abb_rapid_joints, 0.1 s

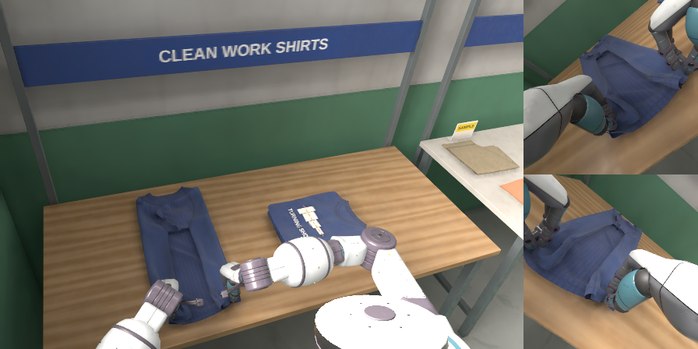R joints 114 24 -81 119 45 -98 85, 663 89 37, -1 -1 -100, 100 4 -1, 0, tips 20 45 153, 26 65 155, 6 66 155. L joints 83 67 -44 126 58 -74 39, 676 288 36, -1 0 -100, -98 21 1, 0, tips 20 -47 154, 27 -66 155, 6 -63 154. Torso joints 281. Base. Camera -146 466 1262, 69 -38 -62, -43 -90 8
T_ROB_R: MoveAbsJ [113.8,24.0,-80.7,119.0,45.4,-98.3,85.4], vmax, fine, tool0;
T_ROB_R: g_MoveTo 0.3;
T_ROB_R: Set_thumb [19.8,44.7,153.4];
T_ROB_R: Set_index [26.4,65.0,154.8];
T_ROB_R: Set_middle [5.8,65.7,154.9];
T_ROB_L: MoveAbsJ [83.3,67.5,-44.2,125.5,57.8,-74.0,39.2], vmax, fine, tool0;
T_ROB_L: g_MoveTo 0.0;
T_ROB_L: Set_thumb [20.1,-47.1,154.0];
T_ROB_L: Set_index [27.0,-65.5,155.5];
T_ROB_L: Set_middle [5.9,-62.7,153.5];
Set_torso [280.8];
Set_base [0.0,0.0,0.0];

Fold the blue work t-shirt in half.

T_ROB_R: MoveAbsJ [115.7,23.8,-78.8,118.0,49.1,-99.3,84.2], vmax, fine, tool0;
T_ROB_R: g_MoveTo 0.0;
T_ROB_R: Set_thumb [25.2,77.2,139.8];
T_ROB_R: Set_index [28.9,43.7,145.1];
T_ROB_R: Set_middle [6.6,54.6,148.9];
T_ROB_L: MoveAbsJ [86.5,66.3,-43.2,124.2,61.3,-77.4,37.4], vmax, fine, tool0;
T_ROB_L: Set_thumb [24.8,-80.6,139.6];
T_ROB_L: Set_index [28.9,-42.2,145.3];
T_ROB_L: Set_middle [6.6,-54.9,149.5];
Set_torso [281.7];
Set_base [0.1,-0.1,0.0];
